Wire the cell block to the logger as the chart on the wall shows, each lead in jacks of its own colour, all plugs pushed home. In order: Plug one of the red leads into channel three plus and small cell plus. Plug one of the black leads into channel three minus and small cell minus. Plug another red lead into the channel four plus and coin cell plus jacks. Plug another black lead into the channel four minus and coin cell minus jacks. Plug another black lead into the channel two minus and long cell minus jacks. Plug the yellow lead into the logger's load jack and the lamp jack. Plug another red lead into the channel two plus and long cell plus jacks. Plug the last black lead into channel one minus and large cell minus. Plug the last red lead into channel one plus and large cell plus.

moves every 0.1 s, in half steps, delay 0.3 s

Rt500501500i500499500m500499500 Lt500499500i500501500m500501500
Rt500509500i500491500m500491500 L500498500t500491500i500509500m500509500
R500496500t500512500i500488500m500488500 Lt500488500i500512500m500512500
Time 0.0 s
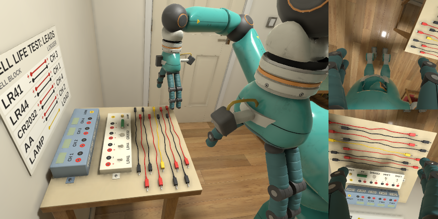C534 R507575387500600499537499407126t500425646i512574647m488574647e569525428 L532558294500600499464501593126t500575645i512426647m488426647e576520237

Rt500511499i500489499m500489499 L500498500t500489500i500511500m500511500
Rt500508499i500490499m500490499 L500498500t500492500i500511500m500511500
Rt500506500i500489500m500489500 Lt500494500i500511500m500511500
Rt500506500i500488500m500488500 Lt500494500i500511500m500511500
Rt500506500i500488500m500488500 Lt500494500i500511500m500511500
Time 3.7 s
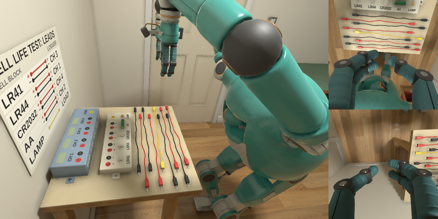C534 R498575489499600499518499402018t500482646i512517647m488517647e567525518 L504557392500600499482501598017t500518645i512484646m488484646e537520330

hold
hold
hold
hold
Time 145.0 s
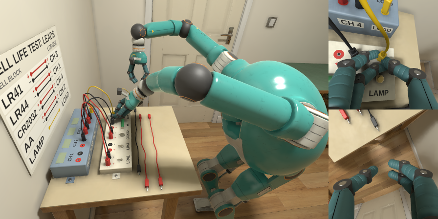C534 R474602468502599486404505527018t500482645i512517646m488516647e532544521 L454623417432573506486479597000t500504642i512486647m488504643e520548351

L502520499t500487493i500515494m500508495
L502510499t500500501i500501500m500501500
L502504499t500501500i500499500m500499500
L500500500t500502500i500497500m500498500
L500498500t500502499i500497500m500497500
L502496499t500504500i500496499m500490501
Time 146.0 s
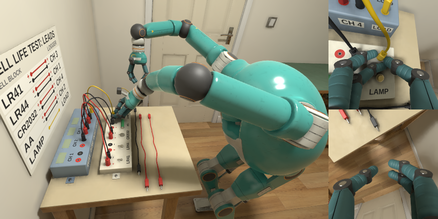C534 R473602468502599486404506527018t500482645i512517646m488516647e532544521 L455622417433574506486480597004t500510643i512481647m488497644e520547351

R514500415 L544446476492506491500
R516500397 L551456456485512483500
R517500392e458478446 L550472435478518476500
R515500400e463478445 L546486421471522471500
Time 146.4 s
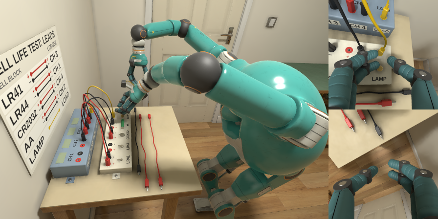C534 R475602459502599486404506527018t500482645i512517646m488516647e530544518 L461612416434575506487481597015t500517645i512483647m488485646e523540348

R510500436 L545492420469524467500
R507502468 L547494418468524466500
R501500490 L545494420469524467500
R499500498 L543494421469524467500e514488468
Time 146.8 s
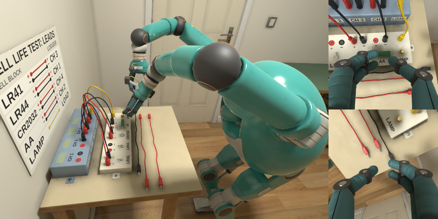C534 R478602437502599487404506527018t500482645i512517646m488516647e521540507 L472607401450587500499500600017t500518646i512483647m488483647e527531337

L538498426469522467500
R500500500 L530502433467522468500
L521510438466524467500
L516512444469524467500
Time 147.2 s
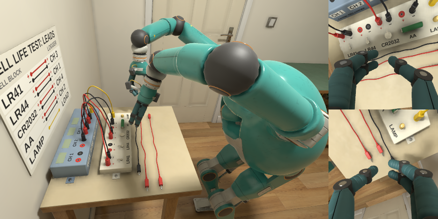C534 R479602435502599486404506527018t500482645i512517646m488516647e519539505 L483605383471595486520521596018t500518646i512483647m488483647e530529327

L515512447469522467500
L516512444469522467500
L517512446470524469500
L515512447468524470500e491510517
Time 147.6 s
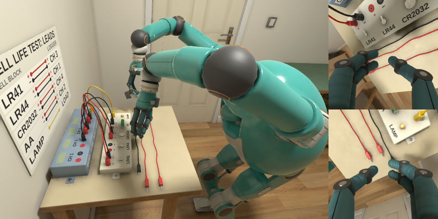C534 R479602435502599486404506527018t500482645i512517646m488516647e519539505 L488607369490594466543535583018t500518646i512483647m488483647e530530326

L515514447468524470500e491510520
L515514447469524467500
L516514449470522469500
L515518451472520472500
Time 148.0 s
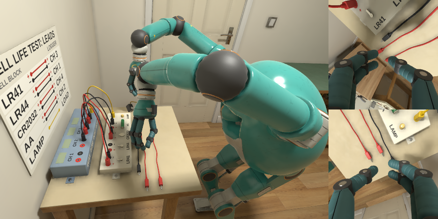C534 R479602435502599486404506527018t500482645i512517646m488516647e519539505 L492610356504584446566539564018t500518646i512483647m488483647e528533329

L512530465479516480500
L508538481488510488500
L502526492495504496500
hold
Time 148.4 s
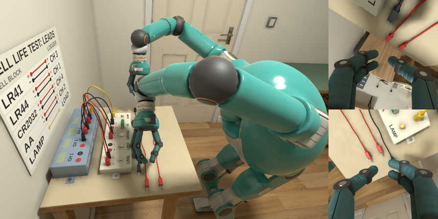C534 R479602435502599486404506527018t500482645i512517646m488516647e519539505 L495612346510570429582535546018t500518646i512483647m488483647e525537331

hold
hold
L500516493500502500500
L501534486
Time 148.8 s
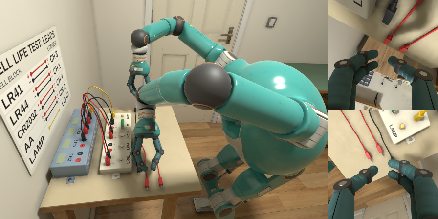C534 R479602435502599486404506527018t500482645i512517646m488516647e519539505 L496617343511565425585533540018t500518646i512483647m488483647e524541332

L500542481500502500500
L500540484500504500500
L499534491
L502524499e497506507
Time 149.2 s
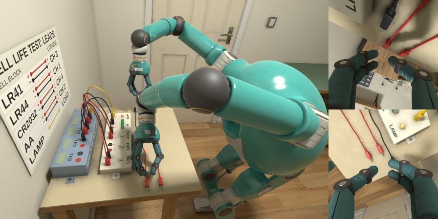C534 R479602435502599486404506527018t500482645i512517646m488516647e519539505 L496622341510565425586533540018t500518646i512483647m488483647e523542331

L500514500e499502505
hold
hold
Lt500503501
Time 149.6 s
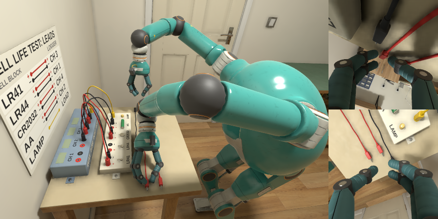C534 R479602435502599486404506527018t500482645i512517646m488516647e519539505 L496628339509565425587533538016t500517645i512483647m488483647e522546331

hold
Lt500504501
L498508501t500498501i500504500m500505500
Lt500497501i500505500
Lt500497501i500505500m500506500
Lt500497501i500505500m500506500
Lt500502501i500503500m500506500
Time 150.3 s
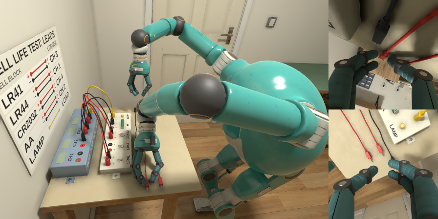C534 R479602435502599486404506527018t500482645i512517646m488516647e519539505 L496628339509565425587532538015t500516645i512484647m488484647e522546331

Li500501500m500506500
Lt500495498i500506498m500504498
Lt500482491i500515493m500512493
Lt500472484i500524488m500519488
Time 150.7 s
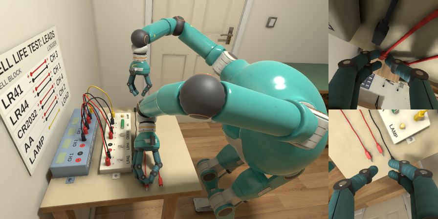C534 R479602435502599486404506527018t500482645i512517646m488516647e519539505 L496628340509565425587533538005t500511645i512487647m488491647e522546331

L500504500502500499500t500472483i500527486m500519489
Lt500475484i500528485m500515491
Li500529485
hold
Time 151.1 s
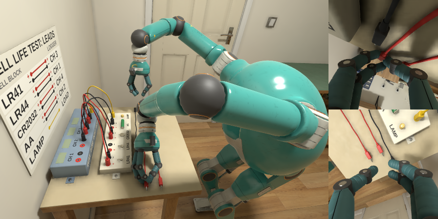C534 R479602435502599486404506527018t500482645i512517646m488516647e519539505 L496629340508565425586533538000t500507643i512487647m488500643e522546331

hold
hold
hold
hold
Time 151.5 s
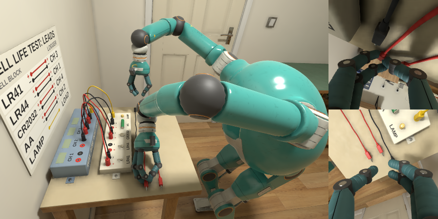C534 R479602435502599486404506527018t500482645i512517646m488516647e519539505 L496629340509565425586533538000t500506643i512487647m488502642e522546331

L500492500
R499502498503500501500 L498480501503500501500
R502506492511500503500 L498470504511498503500t500478487i500528485m500512493
R505512485525498506500 L500468504520496507500t500484491i500524488m500508496
R507518477537498508500 L500474504532494511500t500489495i500520491m500503498
R507524473546500507500e463472403 L500482504543490514500t500492497i500517493m500501500
R508526470549500508500 L500486504546490515500
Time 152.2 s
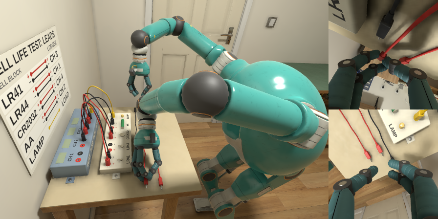C534 R479603435502599488404505528018t500482645i512517646m488516647e518539503 L496626340508567426586532539000t500506643i512487647m488502642e523543329

R508526470550498510500 L500486504546490515500
R508526470550498510500 L501488506546490515500
R509528469550500510500 L500488504549490515500t500489495i500517493m500503498
R509530469547500509500 L500490504549490515500e557504424
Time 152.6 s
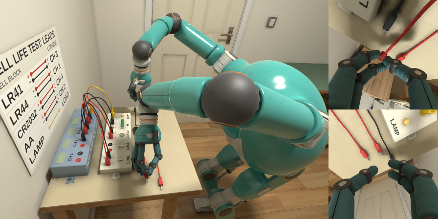C534 R481608429496597522404490526018t500482645i512517646m488516647e511534484 L496621342504587451580526554000t500508644i512487647m488500643e531538314

R509528472547498509500 L500490504546490515500
R507524477539498507500 L500490504543492514500
R505520481529500506500 L500492504540492513500
R503510489516500504500 L499496503527494510500
